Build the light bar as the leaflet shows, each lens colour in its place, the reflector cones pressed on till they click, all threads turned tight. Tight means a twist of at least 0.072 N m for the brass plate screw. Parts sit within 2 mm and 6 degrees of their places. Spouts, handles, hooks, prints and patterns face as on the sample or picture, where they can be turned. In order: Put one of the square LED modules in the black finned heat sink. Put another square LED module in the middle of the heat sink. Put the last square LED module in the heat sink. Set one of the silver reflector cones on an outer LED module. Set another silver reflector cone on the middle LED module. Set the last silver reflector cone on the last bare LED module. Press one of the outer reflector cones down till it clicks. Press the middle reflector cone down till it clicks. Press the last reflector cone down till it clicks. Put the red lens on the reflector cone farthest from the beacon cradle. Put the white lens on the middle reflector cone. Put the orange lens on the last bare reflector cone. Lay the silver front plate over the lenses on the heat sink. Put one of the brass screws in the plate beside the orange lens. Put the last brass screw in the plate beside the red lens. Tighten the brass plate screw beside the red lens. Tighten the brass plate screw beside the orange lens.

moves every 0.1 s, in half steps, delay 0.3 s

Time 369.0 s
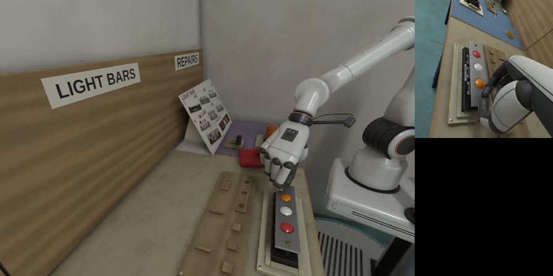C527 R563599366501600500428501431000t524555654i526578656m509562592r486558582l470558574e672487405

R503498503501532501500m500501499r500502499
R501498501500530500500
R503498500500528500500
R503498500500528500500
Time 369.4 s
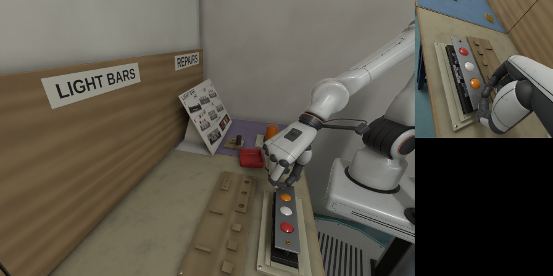C527 R563599367501600501410501457000t524555654i526578656m509564590r485560580l469559572e679488409

R503498500500530500500
R503500503500534500500
R503500503500536500500
R504500501501542499500
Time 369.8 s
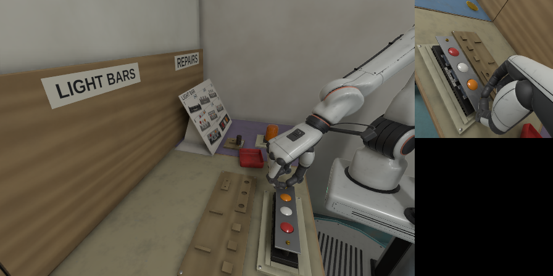C527 R563599367501600501403501475000t524555655i526578656m509564589r486561580l469559572e680489410

R504500501501550499500
R503500503501558501500
R503500503501572501500
R504500501501584499500
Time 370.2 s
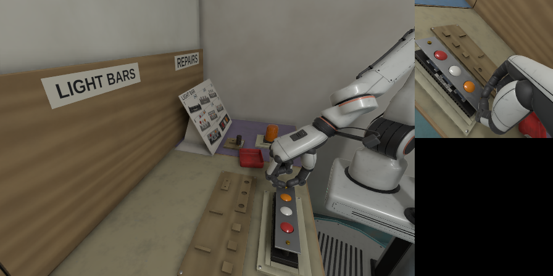C527 R563599368500600501400500503000t524555655i526578656m509564589r486561580l469559572e678488413

R504500501500590497500
R503500500500590497500
R503500500501590499500
R503500500500592497500
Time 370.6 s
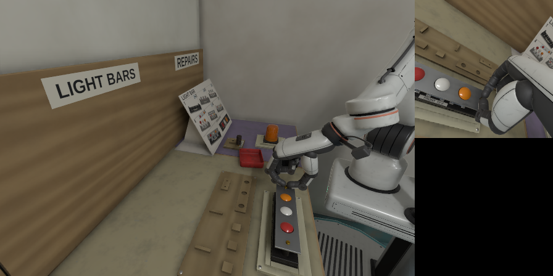C527 R564599368499600501415498553000t524555655i526578656m509564589r486561580l469559572e667486409

R503500500500590497500
R503500500500590497500
R503500500500590497500
R503500500497590497500
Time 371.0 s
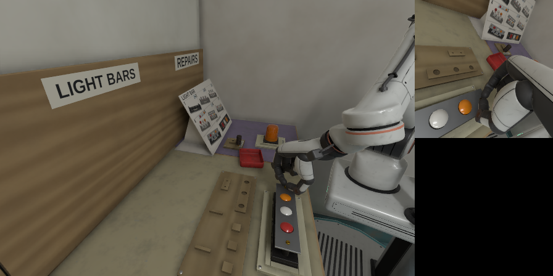C527 R564598367498600501477499597000t524555655i526577656m509564589r486561580l469559572e646488392

R503500500497592497500
R501500501497592497500t503513493i502491495
R500502500497590497500
R500502500499590499500
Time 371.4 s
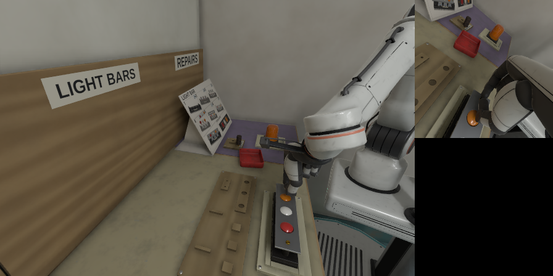C527 R565598366499600502534499594000t524555655i526577656m509564589r486561580l469559572e635491386

R500500503497590500500
R500500503496586499500
R500500503496574499500
R502500504497554500500
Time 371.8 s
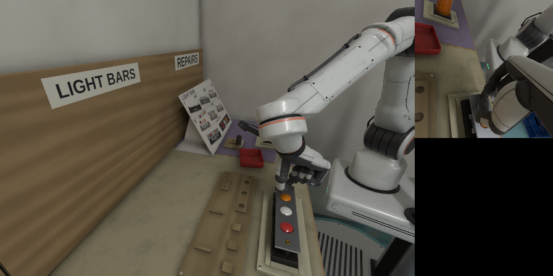C527 R564598365499600503586499551000t523554655i527576656m509564589r486561580l469559572e624496385

R502500504496528502500
hold
R504500504
hold
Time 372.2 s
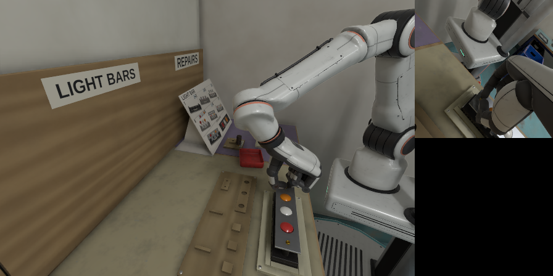C527 R564598365500600503600500501000t523554655i527576656m509564589r486561580l469559572e620496390

Rt503509495i501495497
Rt501502499i500499499
R504500504499492499500t500499500i500501500
R504500504499468499500t500498500i500502500
R504500501497444500500i500503501
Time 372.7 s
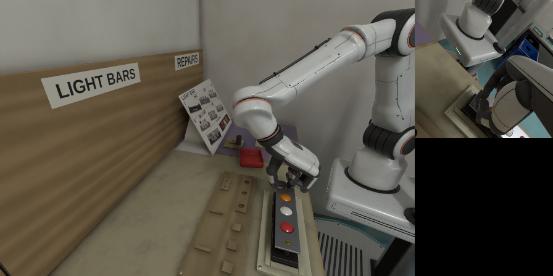C527 R564598365500600502600500497000t522554655i527576656m509564589r486561580l469559572e621496390

R504500501499426501500t501498500i500503500
R504498501500414500500t500498500
R504498501501408499500t500498500
R503498503501410499500t501500500i499501500m500499505r500498503l501498503
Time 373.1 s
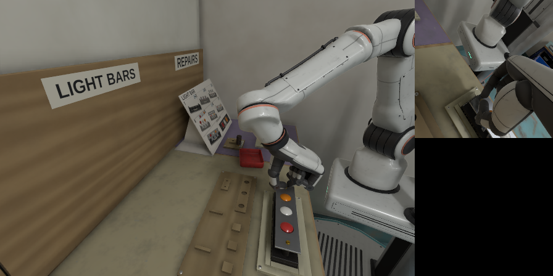C527 R564598365500600501597500526000t522552655i527578656m509564589r486561580l469559572e621496388

R502498504500412500500t501501500m500498510r500498504l500498505
R503500503500410500500i499501501m500497511r500497509l501496505
R503500503500408500500t501501500m500498506r500499506l501498506
R500498503501410499500i500501500m499499505r500500505l501500505
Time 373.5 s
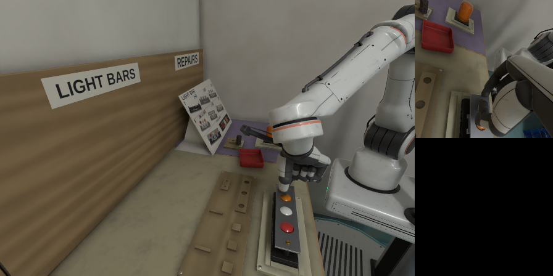C527 R565598366500600501560499580000t523550655i526580656m509563592r486560582l469558574e628494385

R500498503500410500500r500500503l501500505
R500498503500410500500m500500503r500500503l500500503
R502498504500410500500m500501503r500500503l500500503
R500498503500410500500r500499502
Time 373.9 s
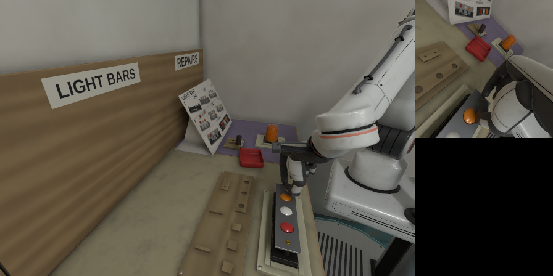C527 R564598367500600501497499600000t524551655i526582657m509561602r486559589l470556581e641489389

R500498503499410501500
R500498503499410501500r500499501
R500498503497410500500
R499498501497414500500
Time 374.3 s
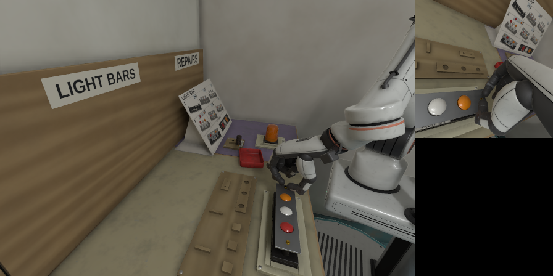C527 R564598368500600502429499570000t524552655i526582657m509561605r486558593l469556585e661486404

R499498501497428503500
R500498503497442503500
R499496501499452501500
R497496503499460501500
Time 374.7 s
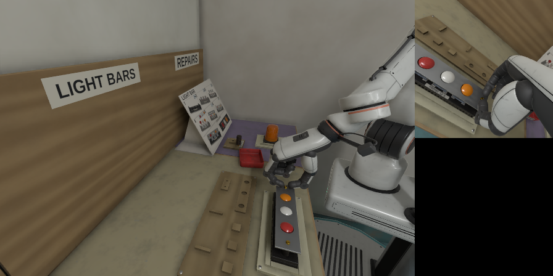C527 R563599368501600503402501521000t524552655i526582657m509561605r486557594l469556585e673487411

R497496503496464502500
R497496503496468502500
R497496503499472501500
R499498501499472501500
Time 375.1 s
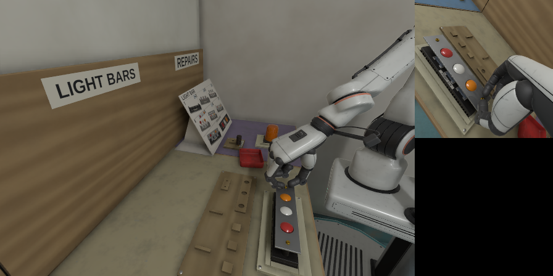C527 R564599367501600503402501482000t524552655i526582657m509561605r486557594l469556585e680489411

R499500501497472500500
R499498501499470499500
R499498501499470499500
R499498501499466501500
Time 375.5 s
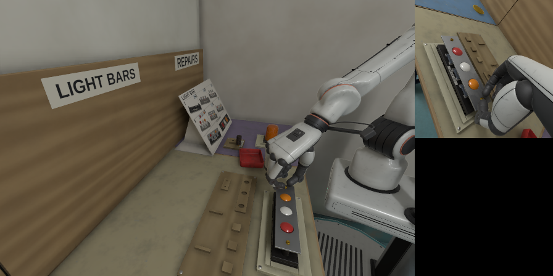C527 R563599367500600502407501463000t524552655i526582657m509561605r486557594l469556585e680489410

R500500500499462501500
R500498500500458500500
R497498500499452499500
R499500501499444499500
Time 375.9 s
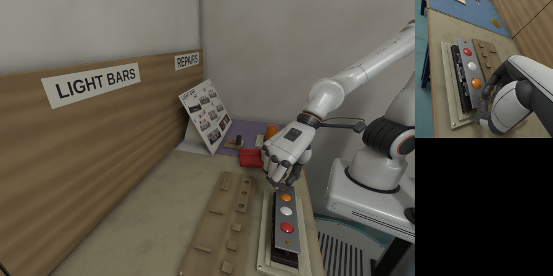C527 R563599367500600502419501441000t524552655i526582657m509561605r486557594l469556585e677488407

R500500500499434499500
R500500500500426497500
R500502500500418497500
R501502499500412497500
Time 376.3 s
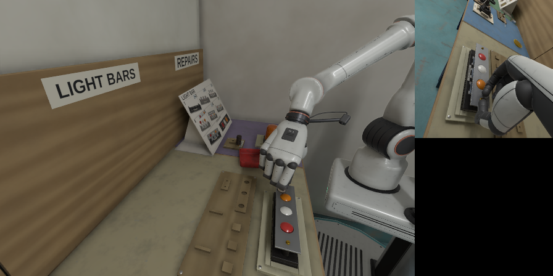C527 R563599366499600501454500411000t524552655i526582657m509561605r486557594l469556585e664486404

R503502500500410497500
R503502500501418496500
R501502501501432496500
R503502503503452497500
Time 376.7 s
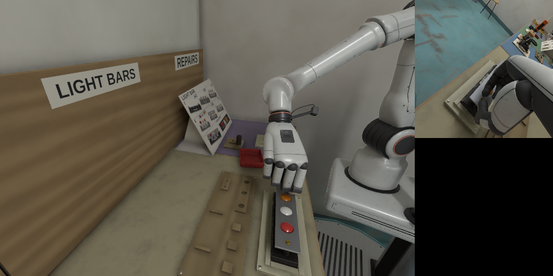C527 R563598365499600500517500401000t524552655i526582657m509561605r486557594l469556585e644487403

R503502503503476497500
hold
hold
hold
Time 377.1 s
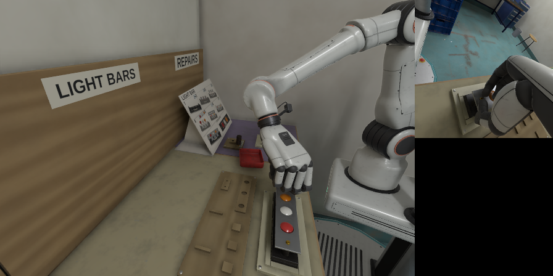C527 R563599365499600500550501413000t524552655i526582657m509561605r486557594l469556585e635490401

Rt500505499i500495500
hold
Rt500505500i500495500
Rt500499500i500495500
R501498501500510500500t501502498i501496498m500501499r500500499l501500499
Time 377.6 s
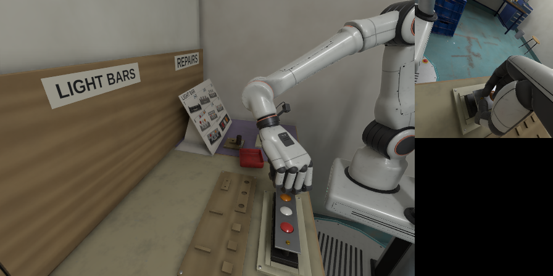C527 R563599365500600501551501414000t524553655i526581657m509561605r486557594l469556585e633490401

R501500501500532500500t501505496i501495496m500500496r500500496l501500496
R502500504499556501500t501503498i501498498m500500496
R500498506499576501500t501504498i500497498m500500496r500500496l500500497
R500498506500586503500m500501496r500501497l500501497
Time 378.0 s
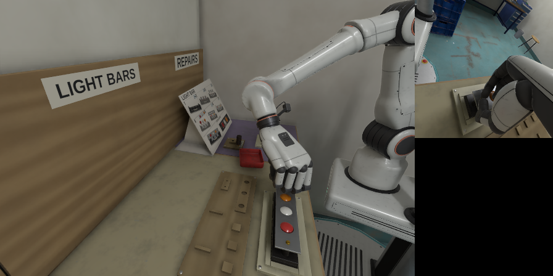C527 R563599365501600501548500413000t524555655i526577657m509561605r486557594l470556585e634490401

R503498506500590503500t501505498i500496498r500501497
R503498506500588503500t501506498i501495498m500500497r500501497l500501498
R503498506500580503500t502506497r499501498l500501498
R503498506499574504500t502507497i501494497m500500498r499501498
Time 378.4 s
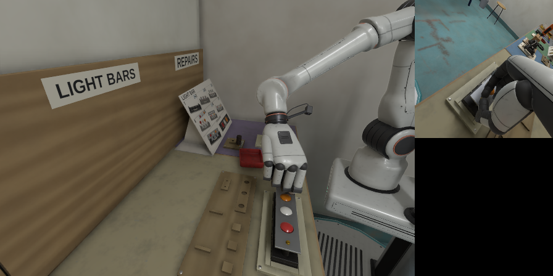C527 R563599366502600501499501400000t524555654i526578656m509562599r486557588l470556580e647487403

R503498503499562504500i501493497m500500498r500501498l501500498
R503498503502552504500t501508496i501492496m500501497r500501498l501500498
R503500503503546503500t502509496r500501498
R503500503501540501500
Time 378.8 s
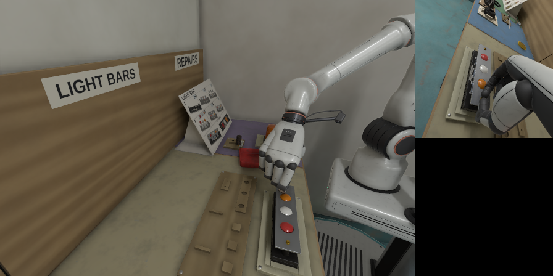C527 R563599366502600500442501419000t524555654i526578656m509562596r486558585l469558577e667486404

R503500503500534503500t502510495i502491495m500500498r500501498l500501499
R503500503500532503500
R504500501500532500500t502511494i502490494m500500498r499501498l500501498
R503500500500530500500
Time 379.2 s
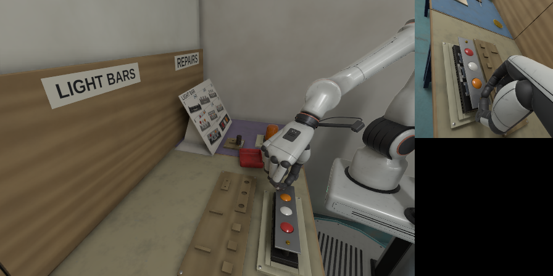C527 R563599367501600501417502444000t524555654i526578657m509563593r486559583l470558575e676488406

R503500500500528500500t502512494i502489494m500501498r500501498l500500498
R503500500500528500500
R501500501503530500500
R501500501503534500500
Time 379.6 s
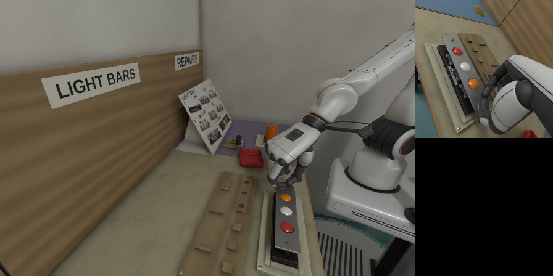C527 R563600367501600501406501466000t524555654i526578656m509563591r485560581l469559574e680488409

R501500501500538500500
R504500501500544500500
R504500501501550499500
R503500503501560499500
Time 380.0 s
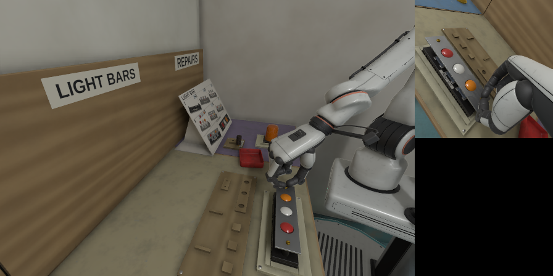C527 R563599368500600501400500493000t524555654i526578657m509564590r486561580l469559572e679489412

R503500503501574499500
R504500501503586500500
R503500500503590500500
R503502500501590499500
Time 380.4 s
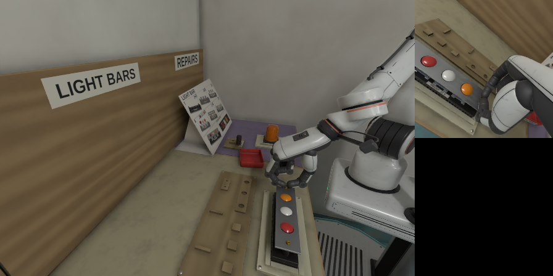C527 R564599368500600501404500528000t524555655i526578657m509564590r486561580l469559572e674488412

R503502500500590497500
R503500500501590496500
R503500500501590496500
R503502500500592497500
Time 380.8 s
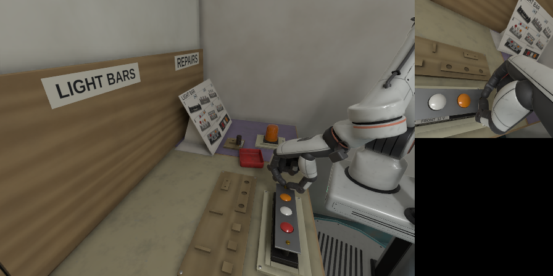C527 R564598367498600501448498585000t524555655i526577657m509564590r486561580l469559572e654486398

R503502500499592499500
R503502500498590496500
R503502500498590496500
R501502501499590499500
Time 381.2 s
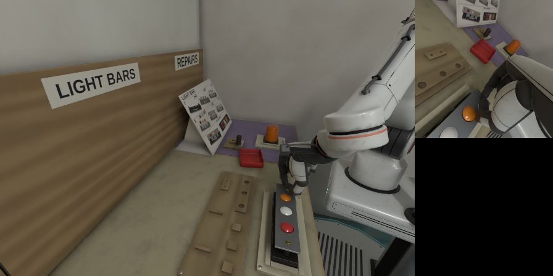C527 R565598366498600502513499599000t524555655i526577657m509564590r486561580l469559572e638490387

R501502501499592499500
R501502501497592497500
R501502501496592499500
R501500501496584499500t504513493i502491495m500500499r499501499
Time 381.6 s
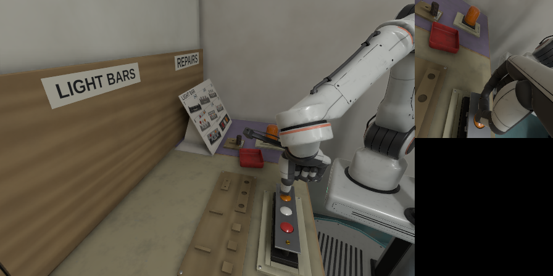C527 R564598365499600502566499575000t524554655i526577656m509564590r486561580l469559572e628494385

R501500501496570499500
R503500503497548500500
R504500504497524500500
hold
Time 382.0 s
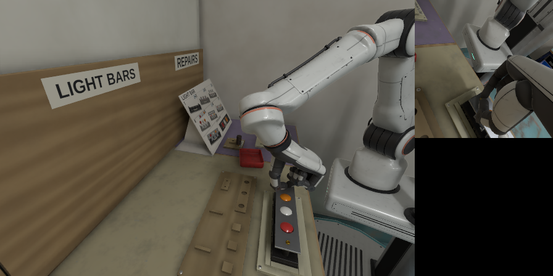C527 R564598365500600502598500519000t523554655i526576656m509564589r486561580l469559572e621496388

hold
R504500504499496499500t503511494i501493496
R504500504499488499500t501504498i500497499
R506500505499472499500t500499500i500501500
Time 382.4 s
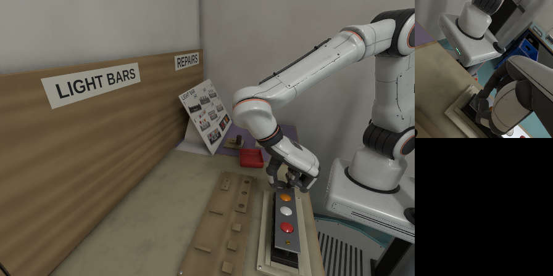C527 R564598365500600502600500496000t523554655i527576656m509564589r485561579l468559572e621496390

R507500504497454500500
R507500501499432499500t501498500i500503500
R506498500500416500500t501498500i500503500
R504498501500412500500
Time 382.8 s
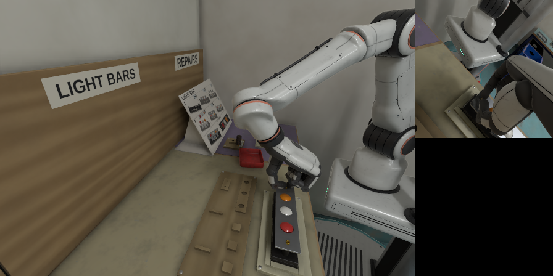C527 R564598365500600502600500507000t522553655i526576656m509564589r485561579l468559572e621496389

R503498503500410500500i500502500m500500501r500500501l500500501
R503500503501410499500t500501499m500499507r500500504l500499502
R503500503503410500500t501501499i499502500m500499508r500497508l501497507
R503498503501410501500t501501500i499501500m499500508r501495507l501498504
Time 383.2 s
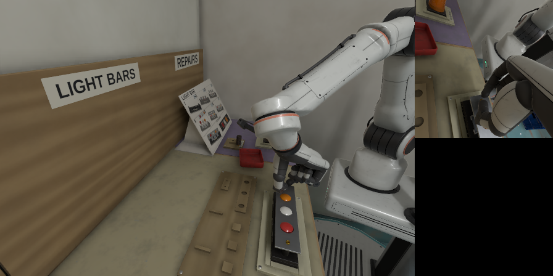C527 R565598366500600500580500560000t523551655i527580656m509564589r485561579l468559572e625495386

R503496503500412500500m499499505r500498507l502498507
R500498503500410500500m500500503r500499506l501499506
R500498503500410500500m500500503r500501504
R500498503500410500500m500500503r500500503
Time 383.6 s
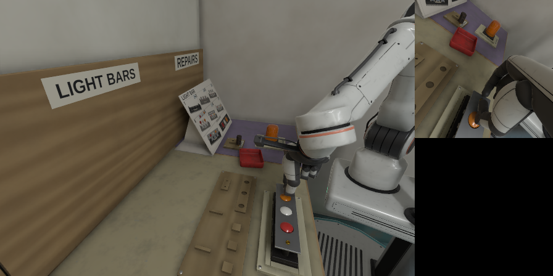C527 R565599367500600501525499597000t524552654i526582656m509563597r486558587l469556578e637491387

R500498503499410501500m500500503l501500501
R500498503499412501500m500500503
R500498503499412501500m500500503
R499498501499412501500m500500503
